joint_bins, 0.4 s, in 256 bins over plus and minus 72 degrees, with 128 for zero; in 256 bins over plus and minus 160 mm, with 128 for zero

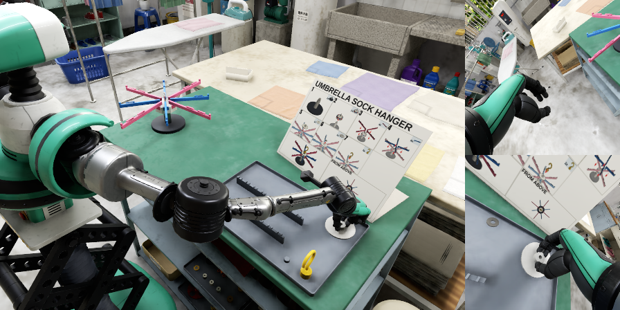R joints 106 85 -116 64 110 -39 -18, 486 -666 873, 0 1 -100, 98 -20 0, 17, tips 14 30 124, 24 63 125, 5 61 124, -10 40 63, -21 39 56. L joints 126 101 -84 95 91 -87 -6, 395 561 1132, 1 0 -100, -100 0 -1, 18, tips 15 -30 125, 24 -63 125, 6 -63 125, -10 -40 66, -21 -39 60. Torso joints 237. Base. Camera -176 -811 1578, 61 50 -61, 63 -77 0

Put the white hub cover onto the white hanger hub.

134 131 134 132 118 119 133 7 128 123 130 129 130 129 128 130 129 128 128 126 128 128 127 128 128 128 128 128 128 128 47 128 128 128 128 128 128 128 128 128 128 128 128 128 128 128 128 128 128 128
